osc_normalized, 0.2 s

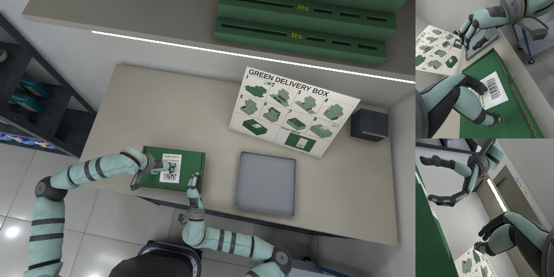R 548 -119 984, 93 -8 -35, 36 35 87, 13, tips 12 27 105, 17 52 106, 4 52 105. L 544 26 943, -7 14 -99, -42 89 16, 53, tips 13 -6 105, 18 -72 105, 3 -73 105. Base. Camera 387 -180 1861, 34 6 -94, 19 -98 1

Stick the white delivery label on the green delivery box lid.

[-0.003, -0.002, -0.002, 0.000, 0.000, 0.000, 0.67, 0.000, 0.000, 0.000, 0.000, 0.000, 0.000, 0.000, 0.000, 0.000, 0.000, 0.000, 0.000, 0.000, 0.000, 0.000, -0.31, 0.000, 0.000, 0.000, 0.000, 0.000, 0.000, -0.003, 0.007, 0.009, 0.000, 0.000, 0.000]
